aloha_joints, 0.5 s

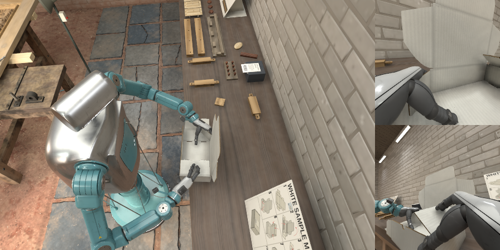R joints -4 34 -19 113 113 -24 -37, 393 -90 931, 12 89 -43, 86 12 50, 91, tips 16 -10 124, 21 91 128, 4 101 125. L joints 25 35 -37 93 70 -31 20, 501 100 858, -2 -73 -68, -98 13 -12, 85, tips 21 3 125, 21 -97 126, 4 -97 125. Torso joints 336. Base. Camera 443 -566 2058, -2 55 -83, 100 -5 -6
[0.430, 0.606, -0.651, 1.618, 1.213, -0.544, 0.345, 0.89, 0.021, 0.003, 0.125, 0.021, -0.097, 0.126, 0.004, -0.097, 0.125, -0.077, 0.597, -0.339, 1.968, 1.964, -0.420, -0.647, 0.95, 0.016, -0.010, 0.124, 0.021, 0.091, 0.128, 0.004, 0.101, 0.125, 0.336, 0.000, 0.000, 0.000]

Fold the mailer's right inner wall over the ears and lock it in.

[0.414, 0.590, -0.668, 1.579, 1.224, -0.489, 0.259, 0.73, -0.008, -0.009, 0.121, 0.022, -0.097, 0.125, 0.004, -0.097, 0.125, 0.189, 0.817, -0.631, 2.091, 1.045, -0.412, 0.442, 0.92, 0.015, -0.006, 0.125, 0.021, 0.098, 0.126, 0.004, 0.098, 0.125, 0.336, 0.000, 0.000, 0.000]
